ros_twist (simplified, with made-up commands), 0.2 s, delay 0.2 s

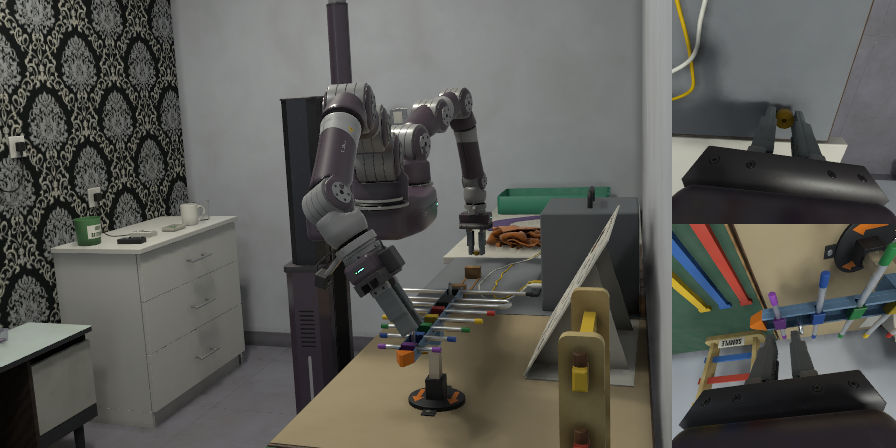R 218 -738 190, 54 -7 -84, 8 100 -3, 21. L 194 594 34, 0 1 -100, -98 21 0, 24. Base. Camera 437 -1891 535, -27 95 -16, 96 26 -6

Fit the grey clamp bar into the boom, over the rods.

right_twist: {linear: {x: 0.015, y: 0.166, z: 0.065}, angular: {x: -0.03, y: 0.05, z: 0.31}}
right_gripper: {position: 0.021}
left_twist: {linear: {x: -0.055, y: -0.012, z: 0.117}, angular: {x: 0.33, y: 0.26, z: -0.58}}
left_gripper: {position: 0.000}
cmd_vel: {linear: {x: 0.000, y: 0.000}, angular: {z: 0.00}}
